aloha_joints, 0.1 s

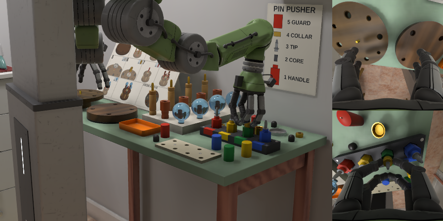R joints -13 -18 68 51 128 140 -129, 438 -102 70, -15 0 -99, -1 -100 0, 17, tips 18 -15 146, 18 17 147, -18 5 143, -18 -6 143. L joints 69 -34 65 82 61 -149 102, 196 494 109, 0 0 -100, 34 -94 0, 126, tips 18 74 147, 18 -74 147, -18 -74 147, -18 74 147. Torso joints 754. Base. Camera -422 -1125 448, 49 84 -25, 86 -50 0
[1.200, -0.597, 1.133, 1.439, 1.061, -2.597, 1.782, 1.00, 0.018, 0.074, 0.147, 0.018, -0.074, 0.147, -0.018, -0.074, 0.147, -0.018, 0.074, 0.147, -0.234, -0.321, 1.192, 0.882, 2.242, 2.437, -2.255, 0.13, 0.018, -0.015, 0.146, 0.018, 0.017, 0.147, -0.018, 0.005, 0.143, -0.018, -0.006, 0.143, 0.754, 0.000, 0.000, 0.000]

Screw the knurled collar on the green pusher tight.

[1.201, -0.598, 1.133, 1.439, 1.061, -2.597, 1.781, 1.00, 0.018, 0.074, 0.147, 0.018, -0.074, 0.147, -0.018, -0.074, 0.147, -0.018, 0.074, 0.147, -0.223, -0.311, 1.140, 0.948, 2.261, 2.461, -2.021, 0.01, 0.018, 0.001, 0.139, 0.018, -0.007, 0.136, -0.018, -0.008, 0.136, -0.018, 0.007, 0.136, 0.754, 0.000, 0.000, 0.000]
